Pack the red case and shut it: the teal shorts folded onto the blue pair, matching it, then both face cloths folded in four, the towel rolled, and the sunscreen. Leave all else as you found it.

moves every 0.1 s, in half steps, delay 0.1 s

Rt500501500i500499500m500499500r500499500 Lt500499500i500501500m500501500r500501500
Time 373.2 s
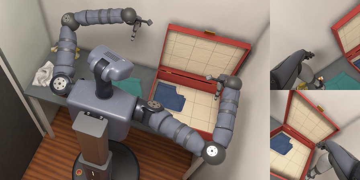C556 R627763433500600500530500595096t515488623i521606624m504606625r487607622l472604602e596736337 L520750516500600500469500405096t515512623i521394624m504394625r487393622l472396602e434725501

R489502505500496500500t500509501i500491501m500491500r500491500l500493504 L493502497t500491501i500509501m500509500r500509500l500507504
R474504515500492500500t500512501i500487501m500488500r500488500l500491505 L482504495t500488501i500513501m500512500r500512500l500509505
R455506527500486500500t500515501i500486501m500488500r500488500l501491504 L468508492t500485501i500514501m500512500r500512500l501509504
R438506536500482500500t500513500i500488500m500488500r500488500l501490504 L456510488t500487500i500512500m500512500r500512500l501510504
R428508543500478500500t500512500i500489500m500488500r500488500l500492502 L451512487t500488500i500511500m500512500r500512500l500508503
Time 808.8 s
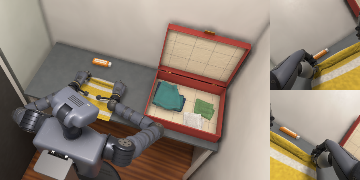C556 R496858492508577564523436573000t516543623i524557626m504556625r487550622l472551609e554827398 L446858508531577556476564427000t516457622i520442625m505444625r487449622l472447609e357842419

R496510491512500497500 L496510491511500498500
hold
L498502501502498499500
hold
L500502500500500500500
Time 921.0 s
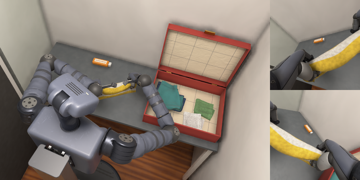C556 R521820470487599500476497597014t516530625i521559626m504559626r487553622l473554609e570797376 L475820458510599506524503403012t514471625i521442626m504444625r488449621l472448609e410771472

B500500438
R502498499 L501498497 B500500433
B500500428
R502500499500502500500t500503500 L502500499 B500500424
B499500421
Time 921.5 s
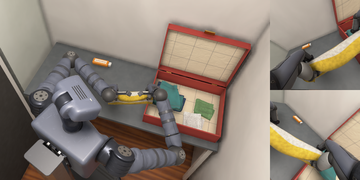C556 R549820447487599504501497600014t515530624i521559626m504559626r487553622l473554609e572797343 L501820448512599503499503400012t515471625i521442626m504444625r488449621l472448609e443771478

B499500420
R499498498t501504499m500498499r500499500l500499500 B500500419
Ri500497499 B500500420
B500500422
Rr501499500 B500500425
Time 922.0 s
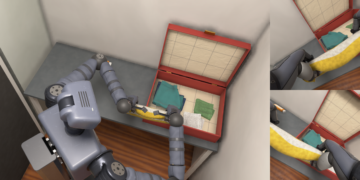C556 R573820412489599507532497595013t514531625i522558626m504559625r487553622l473554609e564797306 L527820427512599499469503405012t516470625i521442626m504444625r488449621l472448609e481771474

B500500429
B499500435
B499500441
B500500448
B500500456
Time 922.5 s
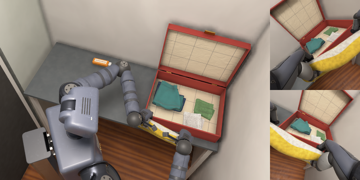C556 R584820379491599510554496584013t514531625i522558626m504559625r488552622l473553609e549797280 L544820405511599497446503416012t516470625i521442626m504444625r488449621l472448609e509771462

R499500503 B500500465
L498500501 B500500473
L497498502 B500500482
R499500503 L498500504
B505500506
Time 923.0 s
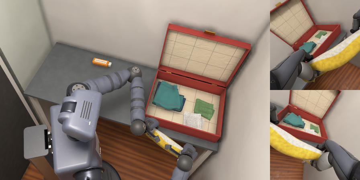C556 R586820364492599511563496577013t514531625i522558626m504559625r488552622l473553609e543797271 L549820394511599495437503422012t516470625i521442626m504444625r488449621l472448609e519771456

B516500522
R503502505 B529501539
R507504507498498501500 L509504506500498500500 B539502555
R508504509 L507504507 B546503564
B550503567
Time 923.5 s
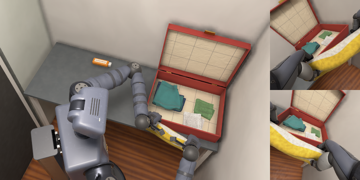C556 R596820386491599510552496585013t514531625i522558626m504559625r488552622l473553609e570797292 L556820411512599498448504414012t516470625i521442626m504444625r488449621l472448609e517771471

R497500502 B550503566
Rm500499500 B545503560
B537502550
B526501535
R497496495 B514501518
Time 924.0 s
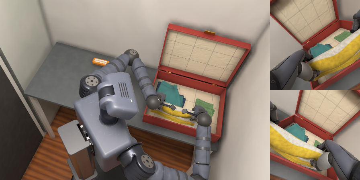C556 R608821427489599507532497595013t515531625i522558626m504558626r488552622l473553609e600797326 L563820442512599500468503405012t515470625i521442626m504444625r488449621l472448609e512771490

hold
R496494491 L497496492
hold
hold
hold
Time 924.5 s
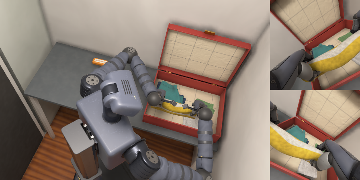C556 R608820429489599507530497595013t516531625i522558626m504558626r488552622l473553609e601797327 L562820444512599500470504405012t515470625i521442626m504444625r488449621l472448609e512771491

hold
hold
hold
hold
hold
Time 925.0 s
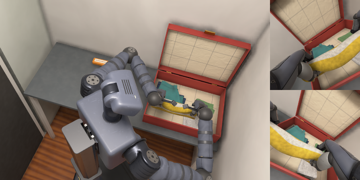C556 R608820429489599507530497595013t516531625i522558626m504558626r488552622l473553609e601797327 L563820444512599500470504405012t515470625i521442626m504444625r488449621l472448609e513771491

hold
hold
hold
hold
hold
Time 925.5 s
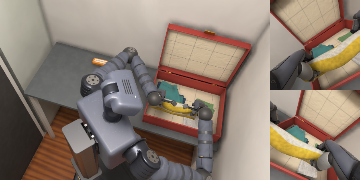C556 R608820429489599507530497595013t516531625i522558626m504558626r488552622l473553609e601797327 L563820444512599500470504405012t515470625i521442626m504444625r488449621l472448609e513771491

hold
hold
hold
hold
hold
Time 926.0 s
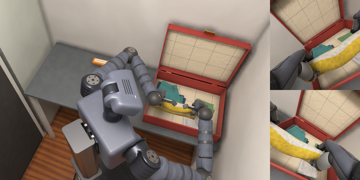C556 R608820429489599507530497595013t516531625i522558626m504558626r488552622l473553609e601797327 L563820444512599500470504405012t515470625i521442626m504444625r488449621l472448609e513771491

R498504497498500501500 L498506497498500501500
R498510494 L497512492e504494499
R498518489496500501500 L497518488496500501500e508486497
R497522488494498502500 L496522483494500502500e511478498
R497524488492498503500 L495526484492498503500e509480499
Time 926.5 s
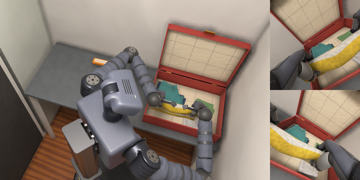C556 R607823428488599504530499595013t516531625i522558626m504558626r488552622l473553609e601798326 L562823442512599498470501405012t515470625i521442626m504444625r488449621l472448609e514769490

R497524488492500503500 L495524489492498503500e508482497
R496524491494500502500 L495526489492500503500e506486498
R497524492494498502500 L496526491494500502500e503494501
R498524494493498500500 L497526492492500503500
R498524497493500500500 L498528494491498501500
